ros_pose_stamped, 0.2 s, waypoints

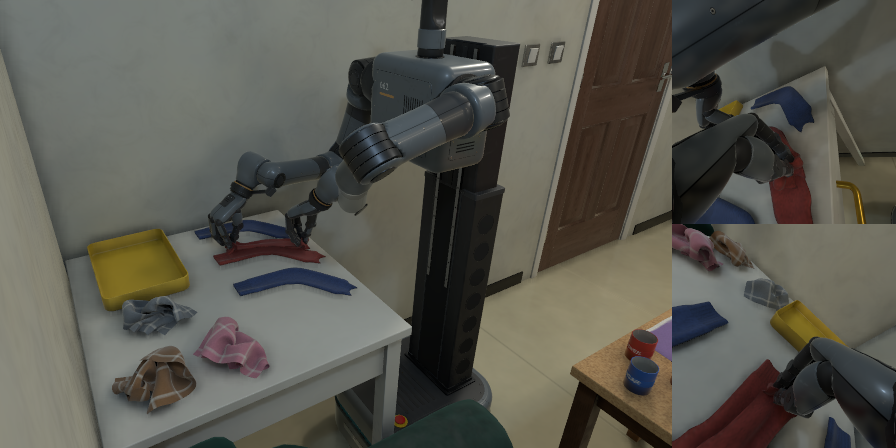R 517 -228 820, 0 0 -100, 99 15 0, 0, tips 16 36 123, 24 49 125, 6 50 125, -13 48 120. L 328 -148 822, 2 0 -100, -57 82 -1, 0, tips 16 -42 124, 24 -54 125, 6 -54 126, -13 -47 121. Base. Camera 859 927 1477, -45 -77 -46, -86 51 0
right_pose: {position: {x: 0.5166, y: -0.2280, z: 0.8205}, orientation: {x: 0.653, y: 0.757, z: 0.002, w: 0.002}}
right_gripper: {position: 0.0000}
right_thumb: {thumb_x: 0.0157, thumb_y: 0.0361, thumb_z: 0.1234}
right_index: {index_x: 0.0237, index_y: 0.0492, index_z: 0.1245}
right_middle: {middle_x: 0.0056, middle_y: 0.0495, middle_z: 0.1246}
right_ring: {ring_x: -0.0126, ring_y: 0.0478, ring_z: 0.1205}
left_pose: {position: {x: 0.3276, y: -0.1484, z: 0.8217}, orientation: {x: -0.298, y: 0.954, z: -0.003, w: 0.011}}
left_gripper: {position: 0.0000}
left_thumb: {thumb_x: 0.0159, thumb_y: -0.0417, thumb_z: 0.1244}
left_index: {index_x: 0.0241, index_y: -0.0541, index_z: 0.1253}
left_middle: {middle_x: 0.0056, middle_y: -0.0540, middle_z: 0.1260}
left_ring: {ring_x: -0.0126, ring_y: -0.0475, ring_z: 0.1214}
base: {forward: 0.0000, left: 0.0000, turn_left: 0.000}

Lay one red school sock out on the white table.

right_pose: {position: {x: 0.5215, y: -0.2130, z: 0.8103}, orientation: {x: 0.653, y: 0.757, z: 0.002, w: 0.002}}
right_thumb: {thumb_x: 0.0223, thumb_y: 0.0736, thumb_z: 0.1040}
right_index: {index_x: 0.0216, index_y: 0.0267, index_z: 0.1130}
right_middle: {middle_x: 0.0056, middle_y: 0.0380, middle_z: 0.1180}
right_ring: {ring_x: -0.0126, ring_y: 0.0481, ring_z: 0.1205}
left_pose: {position: {x: 0.3355, y: -0.1354, z: 0.8116}, orientation: {x: -0.299, y: 0.954, z: -0.003, w: 0.010}}
left_thumb: {thumb_x: 0.0231, thumb_y: -0.0827, thumb_z: 0.1019}
left_index: {index_x: 0.0220, index_y: -0.0304, index_z: 0.1127}
left_middle: {middle_x: 0.0056, middle_y: -0.0380, middle_z: 0.1177}
left_ring: {ring_x: -0.0121, ring_y: -0.0474, ring_z: 0.1213}
